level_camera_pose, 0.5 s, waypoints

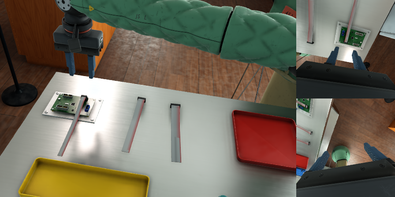R -58 278 886, 0 100 0, -51 0 86, 110. L -142 462 601, 0 100 -1, -99 0 13, 43. Camera 578, 6 67 74, 100 -8 0
R485570472500600500449500586110 L465616400500600499401500513043

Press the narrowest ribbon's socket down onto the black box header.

done
